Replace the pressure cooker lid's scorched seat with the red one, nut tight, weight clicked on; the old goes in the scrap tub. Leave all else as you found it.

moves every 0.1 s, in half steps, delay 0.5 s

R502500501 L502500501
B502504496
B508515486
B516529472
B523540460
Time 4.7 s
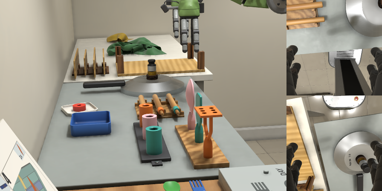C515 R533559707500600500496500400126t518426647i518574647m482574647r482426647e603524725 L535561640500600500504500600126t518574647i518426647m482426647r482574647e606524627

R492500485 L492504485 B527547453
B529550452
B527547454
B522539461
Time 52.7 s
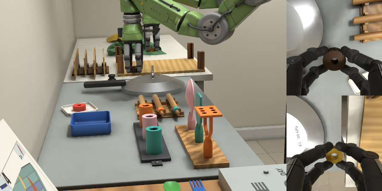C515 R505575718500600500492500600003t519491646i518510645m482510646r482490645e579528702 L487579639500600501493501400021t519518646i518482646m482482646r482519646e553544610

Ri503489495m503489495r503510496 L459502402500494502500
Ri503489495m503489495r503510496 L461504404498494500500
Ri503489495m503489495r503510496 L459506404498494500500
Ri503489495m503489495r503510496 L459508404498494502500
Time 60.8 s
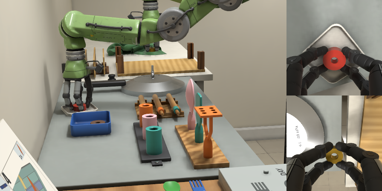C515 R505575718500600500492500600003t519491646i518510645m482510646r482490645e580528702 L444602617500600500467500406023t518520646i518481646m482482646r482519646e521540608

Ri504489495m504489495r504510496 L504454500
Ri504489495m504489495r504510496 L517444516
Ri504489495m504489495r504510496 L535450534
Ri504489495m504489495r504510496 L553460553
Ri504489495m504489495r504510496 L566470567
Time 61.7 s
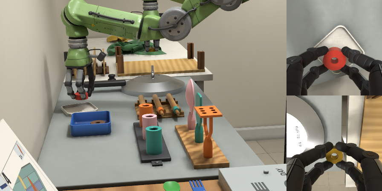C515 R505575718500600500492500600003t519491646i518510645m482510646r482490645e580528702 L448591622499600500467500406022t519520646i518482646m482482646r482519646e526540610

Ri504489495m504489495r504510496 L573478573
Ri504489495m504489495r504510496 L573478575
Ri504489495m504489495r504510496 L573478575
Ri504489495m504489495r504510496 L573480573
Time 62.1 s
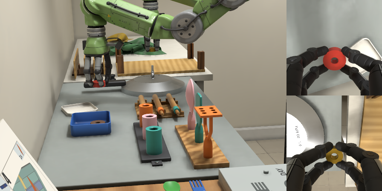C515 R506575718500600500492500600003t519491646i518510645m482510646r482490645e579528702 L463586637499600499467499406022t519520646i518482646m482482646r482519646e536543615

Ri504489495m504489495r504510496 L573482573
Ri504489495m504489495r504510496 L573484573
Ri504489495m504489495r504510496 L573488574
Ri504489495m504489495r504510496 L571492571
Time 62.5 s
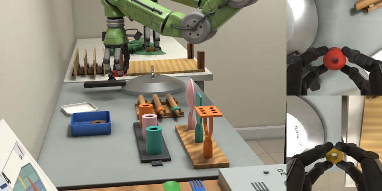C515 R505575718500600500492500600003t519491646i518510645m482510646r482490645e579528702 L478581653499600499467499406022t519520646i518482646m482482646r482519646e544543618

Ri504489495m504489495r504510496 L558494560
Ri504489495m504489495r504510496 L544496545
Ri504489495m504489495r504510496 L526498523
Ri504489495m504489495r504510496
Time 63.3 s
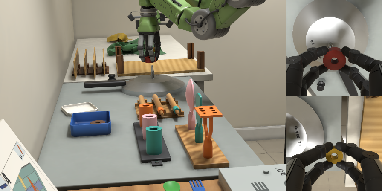C515 R506575718500600500492500600003t519491646i518510645m482510646r482490645e579528702 L504577680499600499467499406022t519520646i518482646m482482646r482519646e551542626

Ri504489495m504489495r504510496
Ri504489495m504489495r504510496 L500498498i501513495m501512496r501486495
Ri504489495m504489495r504510496
Ri504489495m504489495r504510496
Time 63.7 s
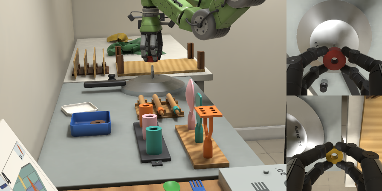C515 R506575718500600500492500600003t519491646i518510645m482510646r482490645e579528702 L505577681500600500467500406022t519520646i518482646m482482646r482519646e551543626

Ri504489495m504489495r504510496
Ri504489495m504489495r504510496
Ri504489495m504489495r504510496
Ri504489495m504489495r504510496 L502504496
Ri504489495m504489495r504510496 L502516496
Ri504489495m504489495r504510496 L502526498e504512496
Ri504489495m504489495r504510496 L502526498e505508494
Ri504489495m504489495r504510496 L502526498e507506493
Ri504489495m504489495r504510496 L502530498e505508490
Ri504489495m504489495r504510496 L502534498
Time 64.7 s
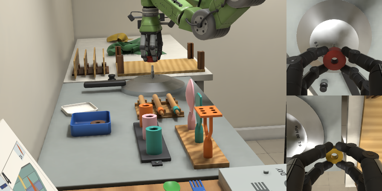C515 R505575718500600500492500600003t519491646i518510645m482510646r482490645e579528702 L505578680500600500466500406022t519520646i518482646m482482646r482519646e551544625

Ri504489495m504489495r504510496 L502536498
Ri504489495m504489495r504510496 L502532498
Ri504489495m504489495r504510496 L502524498
Ri504489495m504489495r504510496 L502516498t500495499i501507498m501507498r501492498
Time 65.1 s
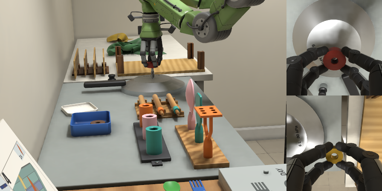C515 R505575718500600500492500600003t519491646i518510645m482510646r482490645e579528702 L505584680500600500467500406022t519520646i518482646m482482646r482519646e552545624

Ri504489495m504489495r504510496 L502508498t500499500i500501500m500501500r500499500
Ri504489495m504489495r504510496 L500504498t500501500i500499500m500499500r500501500
Ri504489495m504489495r504510496 Lt500502500i500499500m500499500r500501500
Ri504489495m504489495r504510496 Lt500502500i500498500m500498500r500502500
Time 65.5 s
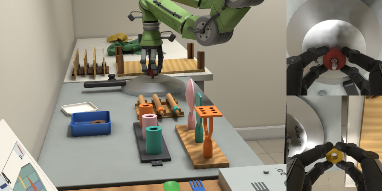C515 R505575718500600500492500600003t519491646i518510645m482510646r482490645e579528702 L505592680500600499467500406022t519519646i518482646m482482646r482519646e553548623

Ri504489495m504489495r504510496 Lt500503500i500498500m500498500r500503500
Ri504489495m504489495r504510496 Lt500509500i500490500m500490500r500510500
Ri504489495m504489495r504510496 Lt500514500i500485500m500485500r500514500
Ri504489495m504489495r504509496 Lt500517500i500482500m500481500r500518500
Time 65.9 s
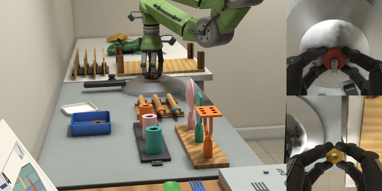C515 R506575718500600500492500600003t519491646i518510645m482510646r482490645e579528702 L505593680500600500467500406025t519521646i518480646m482480646r482520646e553548623

Ri504489495m504489495r504509496 Lt500518500i500481500m500481500r500518500
Ri504489495m504489495r504510496 Lt500518500i500481500m500481500r500519500
Ri504489495m504489495r504510496 Lt500516500i500482500m500483500r500517500
Ri504489495m504489495r504510496 Lm500488500r500512500
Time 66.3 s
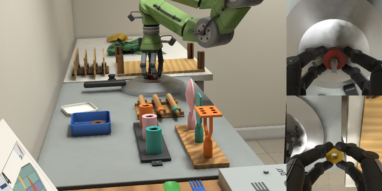C515 R505575718500600500492500600003t519491646i518510645m482510646r482490645e579528702 L505594680500600500467500406037t519528646i518474646m482475647r482526647e553548623

Ri504489495m504489495r504509496 Li500494500
Ri504489495m504489495r504509496
Ri504489495m504489495r504510496
Ri504489495m504489495r504510496 L502496498
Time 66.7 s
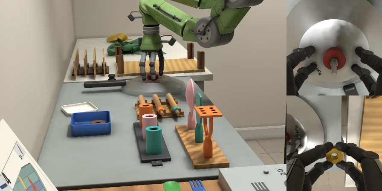C515 R505575718500600500492500600003t519491646i518510645m482510646r482490645e579528702 L505593680500600500467500406082t519550647i518452647m482452647r482548647e553548623

Ri504489495m504489495r504509496 L502488498
Ri504489495m504489495r504509496 L502480498
Ri504489495m504489495r504509496 L504480498502500504500
Ri504489495m504489495r504510496 L506484497503500510500
Ri504489495m504489495r504510496 L509492495506500521500
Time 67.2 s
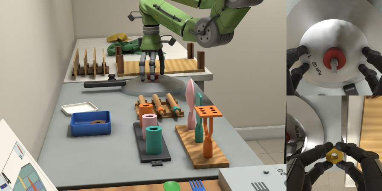C515 R505575718500600500492500600003t519491646i518510645m482510646r482490645e579528702 L505593680500600500467500406098t519557646i518443647m482443647r482557647e553548623

Ri504489495m504489495r504509496 L511494495511502529500
Ri504489495m504489495r504509496 L515496493513502533500
Ri504489495m504489495r504509496 L515498493514500538500
Ri504489495m504489495r504510496 L515498493514500540500
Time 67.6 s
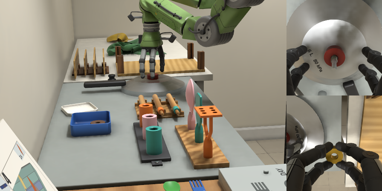C515 R505575718500600500492500600003t519491646i518510645m482510646r482490645e579528702 L505590680498600501467500406098t519557646i518443647m482443647r482557647e554548622

Ri504489495m504489495r504509496 L515498495514500538500
Ri504489495m504489495r504509496 L515498495514500538500
Ri504489495m504489495r504509496 L513500493514500538500
Ri504489495m504489495r504509496 L513498493514500540500
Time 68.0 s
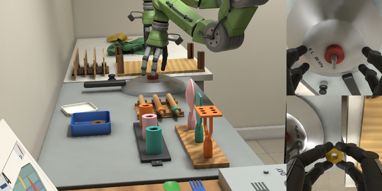C515 R506575718500600500492500600003t519491646i518510645m482510646r482490645e579528702 L507589680477597508466500406098t519557646i518443647m482443647r482557647e564553613

R503498494i504489495m504489495r504509496 L515498493514500540500
R502500478500494500500i504489495m504489495r504509496 L515500495514500540500
R500502458500486500500i504489495m504489495r504509496 L513502495514500538500
R498504434500480500500i504489495m504489495r504509496 L508502497513500531500
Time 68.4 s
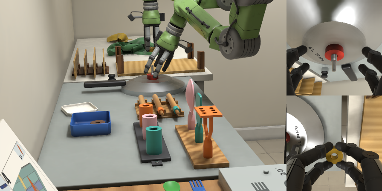C515 R505575718500600500492500600003t519491646i518510645m482510646r482490645e579528702 L508588679451585517466500406098t519557646i518443647m482443647r482557647e572555600

R500504418500474500500i504489495m504489495r504509496 L506504497512502525500
R501506410500472500500i504489495m504489495r504509496 L506510497506502517500
R499506409498470500500i504489495m504489495r504509496 L506518497
R499506411498472500500i504489495m504489495r504509496 L504520498
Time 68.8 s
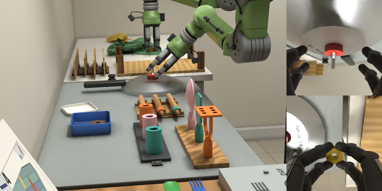C515 R506575715500600500489500599003t519491646i518510645m482510646r482490645e580528701 L510588678429566524467499406098t519557646i518443647m482443647r482557647e574555588

R500506416498474500500i504489495m504489495r504509496 L502522498
R501506432498480500500i504489495m504489495r504509496 L502522500
R499506450498486500500i504489495m504489495r504509496 L502530498t500499500
R498504476i504489495m504489495r504509496 L500530496i500498500
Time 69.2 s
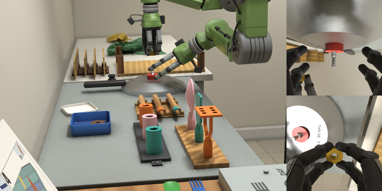C515 R505577698500600501471499596003t519491646i518510645m482510646r482490645e581528697 L511589678420553529466500406098t519557646i518443647m482443647r482557647e573555584

Ri504489495m504489495r504509496 Lt501497501i500497500
Rt498509496i504489495m504489495r504509496 Li500496500
Ri504489495m504489495r504509496 Lt502496501i500496500
Ri504489495m504489495r504509496 Li500495500
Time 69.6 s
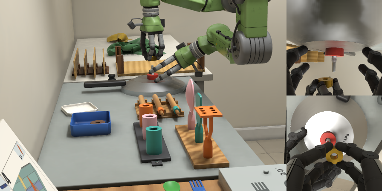C515 R505578682500600500455500589003t519491646i518510645m482510646r482490645e579529695 L512591678419551530466501406098t518559646i518445647m482443647r482557647e573555584

Ri504489495m504489495r504509496 Lt503495501
Ri504489495m504489495r504509496 Li500494500
R495500506i504489495m504489495r504509496 Lt504494501i500494500
Ri504489495m504489495r504509496 Li500493500
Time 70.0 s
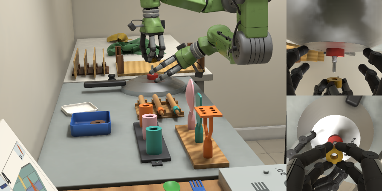C515 R505578680500600500453500588003t519491646i518510645m482510646r482490645e579529694 L512591678419551530467502406098t517559646i518446646m482443647r482557647e573555584

R498500504500498500500i504489496m504489495r504509497
Ri504489496m504489495r504509497 Lt504493502i500493500
Ri504489495m504489495r504509496
R498504504i504489495m504489495r504510496 Li500492500
R498514504i504489495m504489495r504510496 Lt504493501
